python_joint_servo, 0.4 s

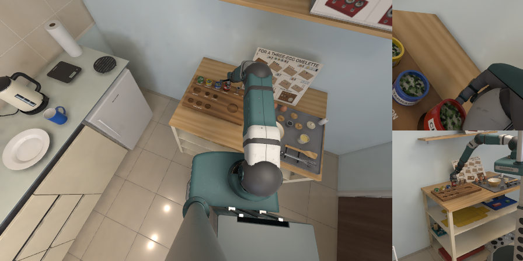R joints 0 78 64 1 0, 761 13 938, 0 0 -100, 100 -1 0, 29, tips 15 16 124, 15 75 125, 6 45 63. Torso joints 886. Base. Camera -2 178 1814, 39 4 -92, 10 -100 0
arm.servo_j([0.003, 1.365, 1.117, 0.011, 0.006])
arm.gripper.move(0.029)
arm.move_thumb(0.015, 0.016, 0.124)
arm.move_index(0.015, 0.075, 0.125)
arm.move_middle(0.006, 0.045, 0.063)
torso.move(0.886)
base.move(0.000, 0.000, 0.000)

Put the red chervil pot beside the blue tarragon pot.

arm.servo_j([0.003, 1.389, 1.102, 0.001, 0.006])
arm.gripper.move(0.014)
arm.move_thumb(0.016, 0.029, 0.122)
arm.move_index(0.016, 0.061, 0.123)
